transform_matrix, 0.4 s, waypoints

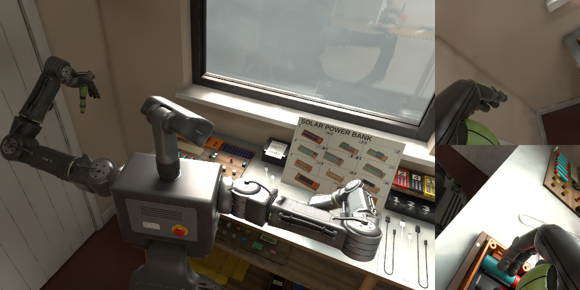R 224 -485 35, 0 -2 -100, 28 96 -2, 20, tips 15 28 124, 23 63 125, 6 64 125, -10 40 65, -21 39 58. L 399 447 338, 0 0 -100, -100 0 0, 96, tips 15 12 123, 21 -106 124, 4 -106 125, -13 -107 122, -28 -104 102. Base. Camera -607 -231 1006, 78 12 -62, 17 -98 3
right matrix: -0.961 0.276 -0.003 0.224 0.276 0.961 -0.018 -0.485 -0.002 -0.019 -1.000 0.035; gripper: 0.020; thumb: 0.015 0.028 0.124; index: 0.023 0.063 0.125; middle: 0.006 0.064 0.125; ring: -0.010 0.040 0.065; little: -0.021 0.039 0.058
left matrix: 0.000 -1.000 0.000 0.399 -1.000 0.000 -0.002 0.447 0.002 0.000 -1.000 0.338; gripper: 0.096; thumb: 0.015 0.012 0.123; index: 0.021 -0.106 0.124; middle: 0.004 -0.106 0.125; ring: -0.013 -0.107 0.122; little: -0.028 -0.104 0.102
base: 0.000 0.000 0.000

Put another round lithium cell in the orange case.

right matrix: -0.961 0.275 -0.008 0.225 0.275 0.961 -0.026 -0.486 0.001 -0.027 -1.000 0.051; gripper: 0.022; index: 0.024 0.065 0.126; middle: 0.007 0.066 0.125; ring: -0.010 0.040 0.066; little: -0.021 0.039 0.059
left matrix: 0.000 -1.000 0.000 0.400 -1.000 0.000 0.000 0.445 0.000 0.000 -1.000 0.338
